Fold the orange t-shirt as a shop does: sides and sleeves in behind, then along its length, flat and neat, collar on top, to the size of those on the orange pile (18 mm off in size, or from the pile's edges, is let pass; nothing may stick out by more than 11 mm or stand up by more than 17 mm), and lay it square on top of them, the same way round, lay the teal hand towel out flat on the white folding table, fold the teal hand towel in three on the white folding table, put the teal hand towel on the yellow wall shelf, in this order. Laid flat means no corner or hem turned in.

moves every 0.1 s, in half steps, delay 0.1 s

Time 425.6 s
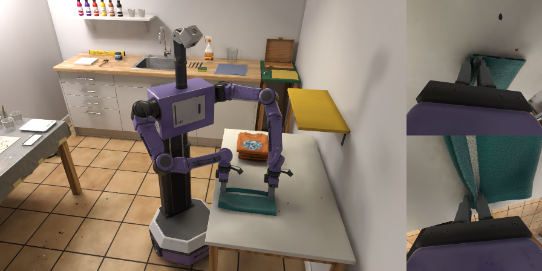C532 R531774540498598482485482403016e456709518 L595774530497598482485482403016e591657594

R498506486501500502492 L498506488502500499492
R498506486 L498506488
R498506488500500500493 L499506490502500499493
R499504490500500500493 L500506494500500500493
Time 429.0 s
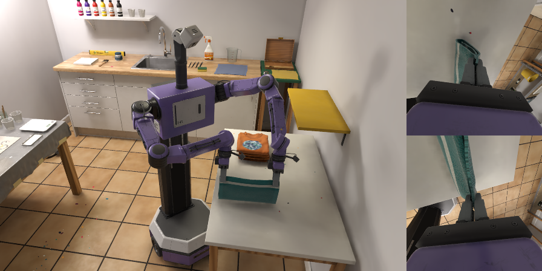C532 R528736519496595469488469406009e454684502 L592736511496595470488469406008e589638599

R490418461480488502500 L491420490479488500500e498458540
R488416462480486502500 L489416493479486500500
R488414464479484500500 L489414499479484500500
R489412466479482500500 L489412504479482500500
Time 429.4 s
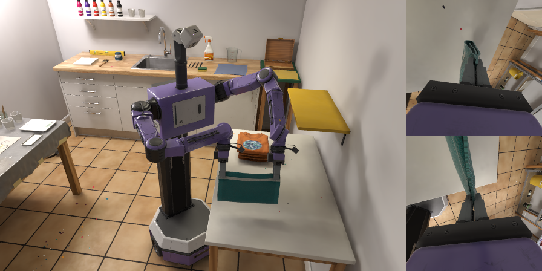C532 R526723513497591459494459409009e452673499 L591723509498591459495459409008e588631604

R490410468479480500500 L487410511479482500500
R488408468477480499500 L483408514479480499500
R488406468477480499500e470440493 L485406518479478499500
R486406471479478499500 L483406520479478499500
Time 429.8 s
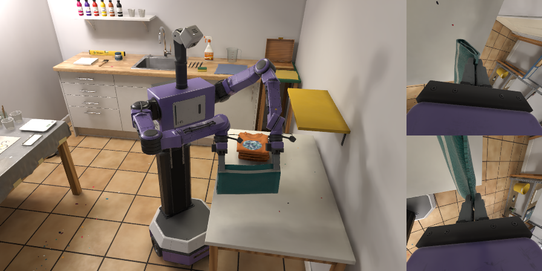C532 R525709507502586449504449414009e448662497 L589709510503586448504448414008e584621612

R489406472479478499500 L483406520479478499500
R489406472479478499500 L483406520478478497500
R489404474478480497500 L483406520480478496500
R490406476480480496500 L481406521482478495500
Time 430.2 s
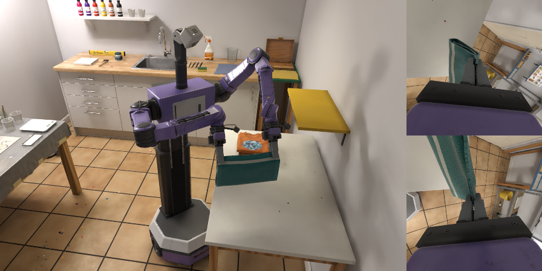C532 R523694502510579440513439422008e443653496 L586694513510579439513438422008e575609620

R491412480482482495500 L481414521484482495500
R493422483484482497500 L481424521486484496500e449466544
R493426483486484496500 L481430519486486496500e515506565
R494422483484482495500 L483426518486484496500e563538578
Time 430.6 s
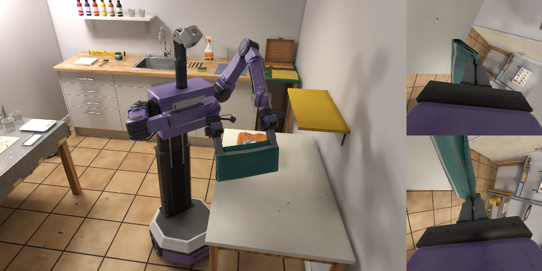C532 R521679499519572433519431430008e437645497 L583679517519572433519431431007e562600626

R496420482484482495500 L487420519484482495500e582554577
R498424486484484495500 L491418518484482495500e568552562
R496436489486486496500 L490430516484484495500e548540543
R493452490491490497500 L489448512489488497500e530526528
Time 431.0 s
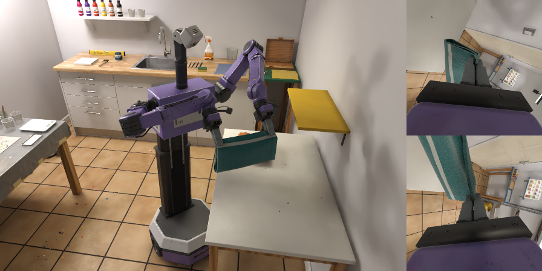C532 R521667496527566430524425439008e431642497 L581667520527566430523425438007e572606638

R495466491493492498500 L492466507493492498500e516516516
L497480503496494499500e509508508
hold
hold
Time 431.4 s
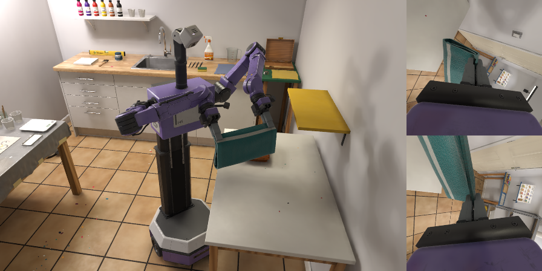C532 R520660495532562429526422443008e428640497 L579660522532562429526422443007e576610642

hold
hold
hold
hold
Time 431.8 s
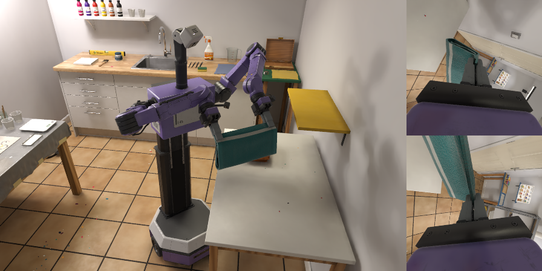C532 R520660495532562428526421444008e428640497 L579660522532562428526421444007e576610642

hold
hold
hold
hold
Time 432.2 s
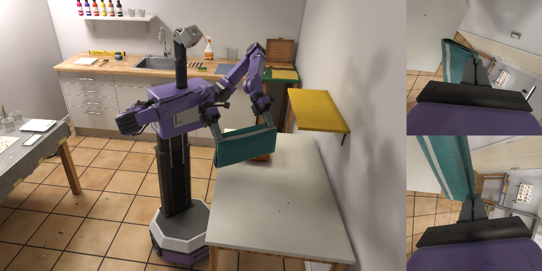C532 R520660495532562428526422444008e428640497 L579660522532562428526421444007e576610642

hold
hold
hold
hold
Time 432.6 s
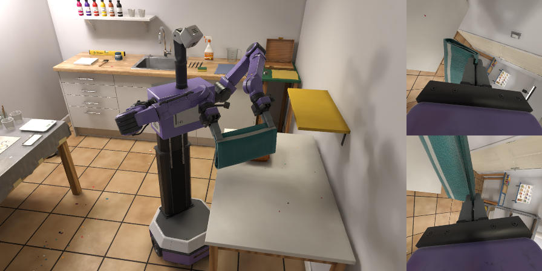C532 R520660495532562428526422444008e428640497 L579660522532562428526421444007e576610642

hold
hold
hold
hold
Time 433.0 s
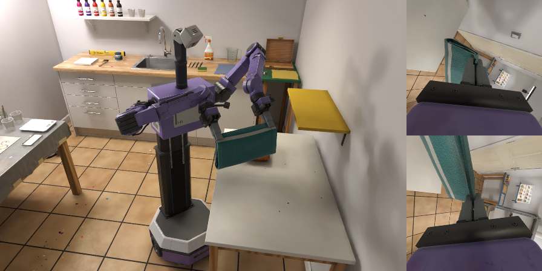C532 R520660495532562428526422444008e428640497 L579660522532562428526421444007e576610642

hold
hold
hold
hold
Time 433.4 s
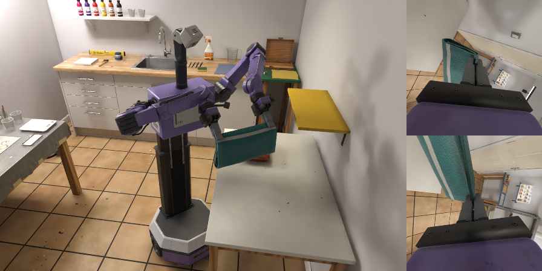C532 R520660495532562428526422444008e428640497 L579660522532562428526421444007e576610642

hold
hold
hold
hold
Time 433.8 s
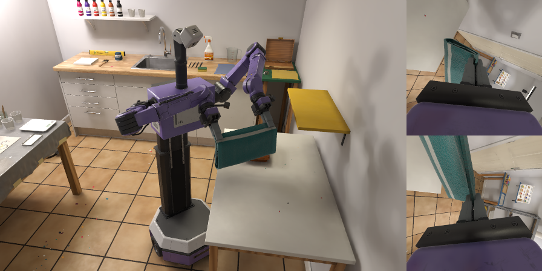C532 R520660495532562428526422444008e428640497 L579660522532562428526421444007e576610642

hold
hold
B500500504
B501500512
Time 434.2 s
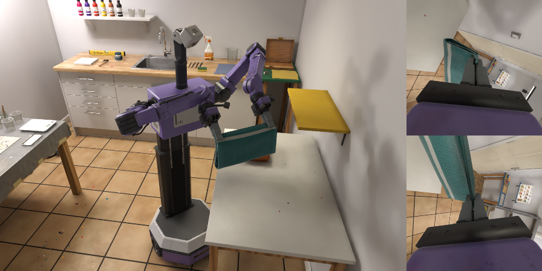C532 R520660495532562428526422444008e428640497 L579660522532562428526421444007e576610642

B503500523
L503500503 B504500533
B505500543
R503500501 B506500552
